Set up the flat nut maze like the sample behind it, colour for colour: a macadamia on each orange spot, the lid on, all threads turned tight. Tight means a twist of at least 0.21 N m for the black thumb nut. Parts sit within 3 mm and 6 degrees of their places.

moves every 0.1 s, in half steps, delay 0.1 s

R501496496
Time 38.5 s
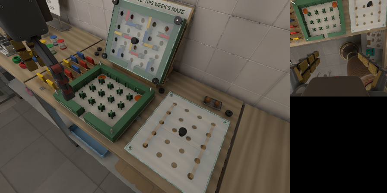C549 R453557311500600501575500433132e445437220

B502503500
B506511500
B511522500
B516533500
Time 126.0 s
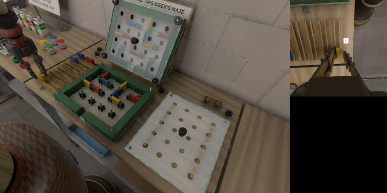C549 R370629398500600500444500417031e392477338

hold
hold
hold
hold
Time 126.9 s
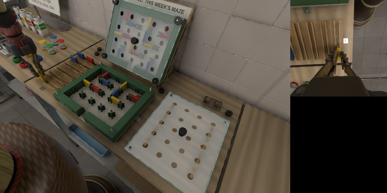C549 R371626398500600500444500417011e393475337

R537430485500494500500
R559442475500480500500
R584460466500464500500
R602476460500448500500
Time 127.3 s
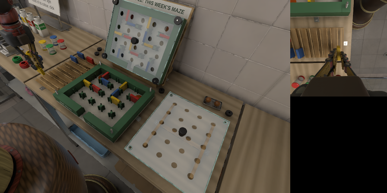C549 R378612395500600500449500414011e399465329

R610488457500436500500
R611494455499428498500
R607496454499424498500
R604496457499424498500
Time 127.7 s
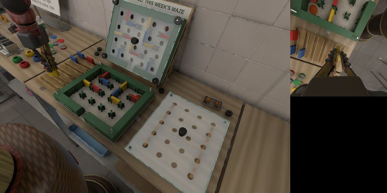C549 R400610387499600500491500400011e410459322

R604498457499424498500
R606498457499424498500
R609498455499426498500
R614500456499430498500
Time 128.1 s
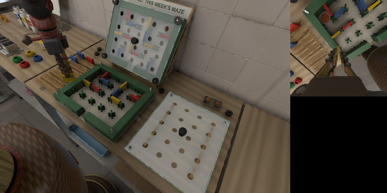C549 R422610378499600500544500410011e421456317

R606504457499438498500
R591508464501452497500
R567514472501468497500
R538520482499484498500
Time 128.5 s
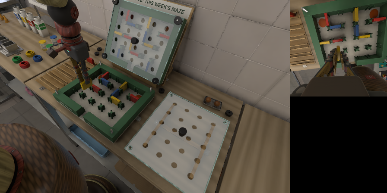C549 R444611370499600500579501438011e431456313

R518518490
R505508496
R501500497
hold
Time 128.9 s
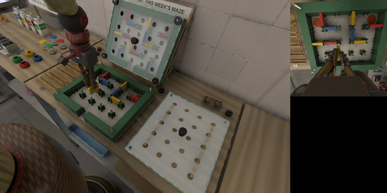C549 R450615368500600500583500444011e434458315

hold
hold
hold
hold
R501500496498500494500
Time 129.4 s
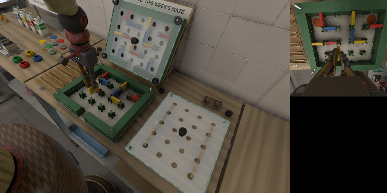C549 R450615368500600500583500444011e434458315

R502502495497500491500
R501502497
R499504498
R501508497
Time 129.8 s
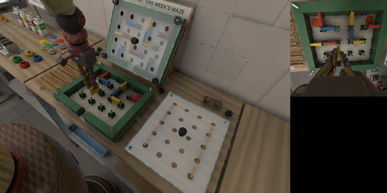C549 R450615368504600498583496444011e433458316

R501514496
R501514497
R499514498
R499516498
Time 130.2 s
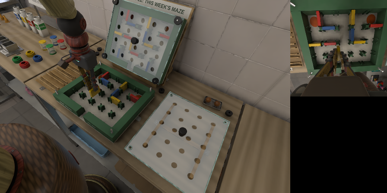C549 R450619368504600498583496444011e433460318

R501520496
R501522496
R501524496
R501524496
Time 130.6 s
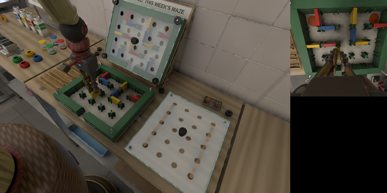C549 R450623368504600498583496444011e434463321

R501520496
R501510496499500498500
hold
R501496496500500500500
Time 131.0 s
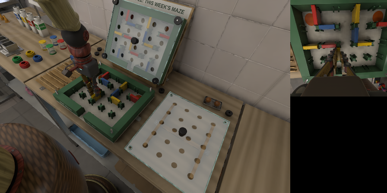C549 R450628368504600498583495444011e435466324

hold
hold
R501496496500500500520
hold
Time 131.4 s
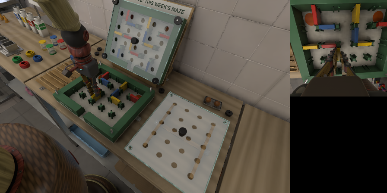C549 R450628368504600499583496444011e435466324

hold
hold
hold
hold
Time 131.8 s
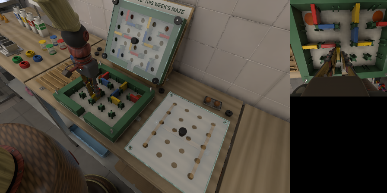C549 R450628368504600499583496444022e435466324

hold
R499498498
R499494498
R500476500
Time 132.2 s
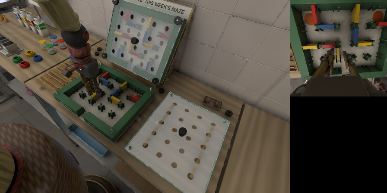C549 R450628368504600498583496444032e435466324

R498456505500502500500
R490448525500508500500
R480456547498518501500
R472468582500540500500
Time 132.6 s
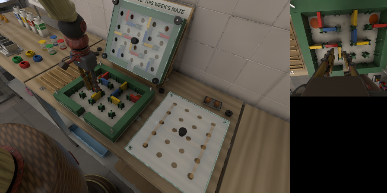C549 R448620372504600498580496441032e433462321

R465482601501560502500
R463490606501570502500
R465494599503572501500
R465496595504574501500
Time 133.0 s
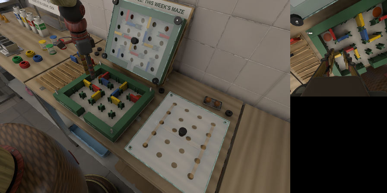C549 R441617393503600496548495412032e430466329

R466496590504574501500
R468496590504574501500
R467498594504574501500
R465500599504574501500
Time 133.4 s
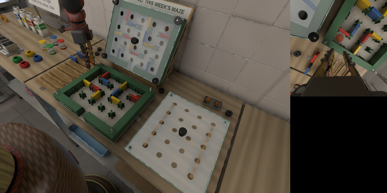C549 R434616413501600497496497400032e427473340

R464502602504570501500
R467504592504558501500
R473510575504544499500
R483516548504526499500
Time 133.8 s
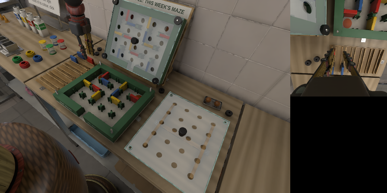C549 R426618434500600499451499413032e423483351

R492518526503512501500
R496512508
hold
hold
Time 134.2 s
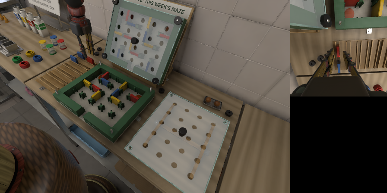C549 R425622440500600499444499417032e422490356

hold
hold
hold
R501508497
R501518496
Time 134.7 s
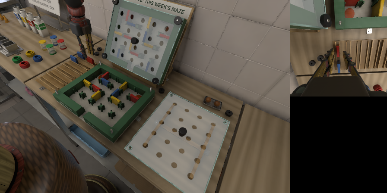C549 R424622440500600500444499417032e422490356

R501524496
R501522497502500499500
R501518496
R501510496
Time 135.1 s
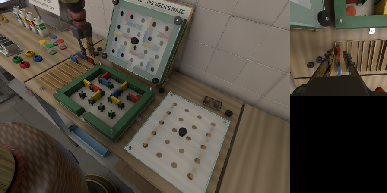C549 R425627440500600500444500417032e422493357

R499502498
hold
hold
hold
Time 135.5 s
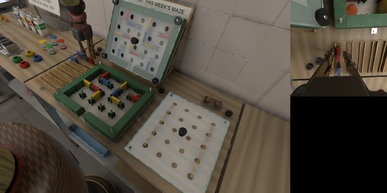C549 R425629440500600500444500417032e422494358

R501494496500500500476
hold
hold
hold
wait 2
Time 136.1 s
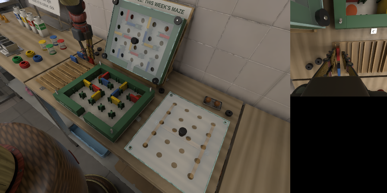C549 R425629440500600500444500417017e422494358

hold
hold
R499484498
R499464498500500500505
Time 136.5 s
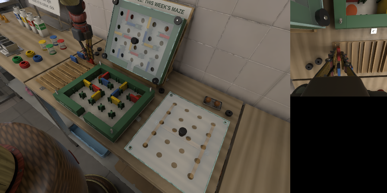C549 R425629440500600500444500417011e422494358

R502442493
R505430479
R512430462
R519442440
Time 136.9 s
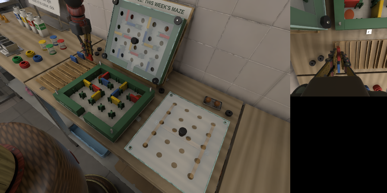C549 R425619439500600500444500417011e422487354

R528460418
R534474397
R537486383
R538492379
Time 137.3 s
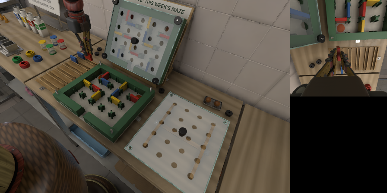C549 R431610423500600501444500417011e425474342

R540496378
R540496378
R539496376
R539496376
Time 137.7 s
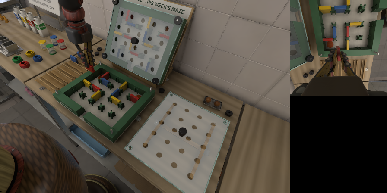C549 R439610397500600501444500417011e429463327

R540498378
R539500382
R535504394
R528508412
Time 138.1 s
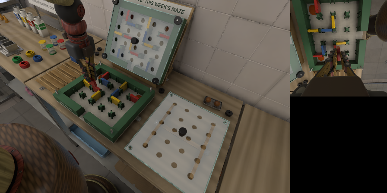C549 R447610372499600501444500417011e432456313

R522514435
R514518461
R506516481
R501508491
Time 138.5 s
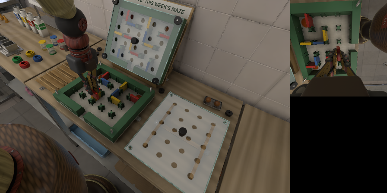C549 R452613358500600500444500417011e434455308

hold
hold
hold
hold
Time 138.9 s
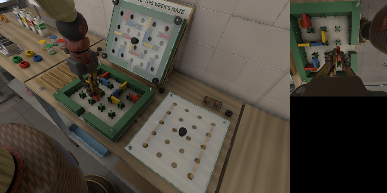C549 R452615357500600499444500417011e435456308

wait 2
R499498498
hold
R499500498
hold
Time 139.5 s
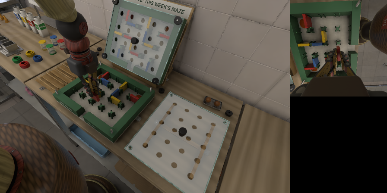C549 R452615357500600500444500417011e435456309

hold
hold
hold
R499498498496500499500
R497500499490500501500
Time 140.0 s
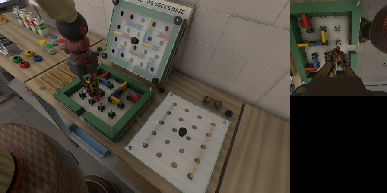C549 R452615357500600500444500417011e435456309

R497502499492500501500
R499504498
R501506497
R501506496
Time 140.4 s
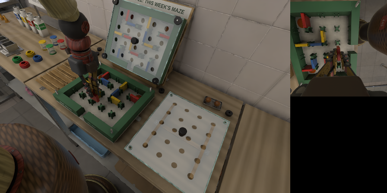C549 R452616358500600494444495417011e435457312

R501508496
R501508496
R501510497
R499508498
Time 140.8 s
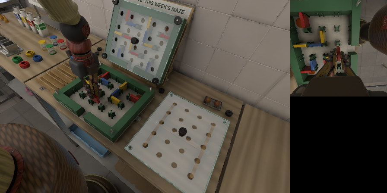C549 R452619357500600495444495417011e436459313

R499508498
R499508498
R499508496
R499512496
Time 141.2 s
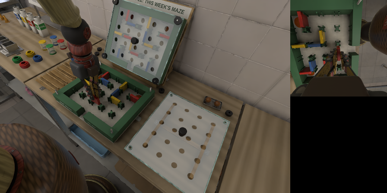C549 R452621357500600495444495417012e436460315

R500512500
R500508500
R499508498
R497508497
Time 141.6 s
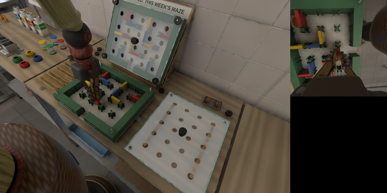C549 R452623357500600494444495417011e437462317

R497508499
R499508498
R499508498
R497508499
